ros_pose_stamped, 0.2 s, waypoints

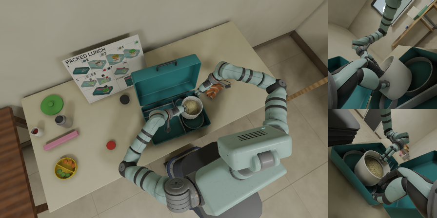R 483 -151 887, 0 0 -100, 0 100 0, 24, tips 13 21 105, 17 58 106, 3 58 105. L 434 -6 867, 4 -49 -87, -7 87 -49, 2, tips 12 -31 105, 18 -45 106, 3 -46 106. Base. Camera 227 273 1823, 27 -18 -95, -44 -89 5
right_pose: {position: {x: 0.4830, y: -0.1509, z: 0.8874}, orientation: {x: 0.000, y: 1.000, z: 0.001, w: 0.000}}
right_gripper: {position: 0.0239}
right_thumb: {thumb_x: 0.0130, thumb_y: 0.0211, thumb_z: 0.1045}
right_index: {index_x: 0.0175, index_y: 0.0575, index_z: 0.1056}
right_middle: {middle_x: 0.0033, middle_y: 0.0577, middle_z: 0.1054}
left_pose: {position: {x: 0.4339, y: -0.0062, z: 0.8672}, orientation: {x: -0.038, y: 0.967, z: -0.251, w: 0.010}}
left_gripper: {position: 0.0017}
left_thumb: {thumb_x: 0.0122, thumb_y: -0.0313, thumb_z: 0.1049}
left_index: {index_x: 0.0179, index_y: -0.0453, index_z: 0.1057}
left_middle: {middle_x: 0.0033, middle_y: -0.0457, middle_z: 0.1057}
base: {forward: 0.0000, left: 0.0000, turn_left: 0.000}

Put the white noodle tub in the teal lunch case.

right_pose: {position: {x: 0.4833, y: -0.1506, z: 0.8873}, orientation: {x: 0.000, y: 1.000, z: 0.000, w: 0.000}}
right_gripper: {position: 0.0244}
right_thumb: {thumb_x: 0.0131, thumb_y: 0.0210, thumb_z: 0.1046}
right_index: {index_x: 0.0174, index_y: 0.0575, index_z: 0.1056}
right_middle: {middle_x: 0.0033, middle_y: 0.0576, middle_z: 0.1054}
left_pose: {position: {x: 0.4339, y: -0.0061, z: 0.8670}, orientation: {x: -0.038, y: 0.967, z: -0.252, w: 0.010}}
left_gripper: {position: 0.0000}
left_thumb: {thumb_x: 0.0162, thumb_y: -0.0583, thumb_z: 0.0919}
left_index: {index_x: 0.0169, index_y: -0.0303, index_z: 0.0977}
left_middle: {middle_x: 0.0043, middle_y: -0.0367, middle_z: 0.1007}
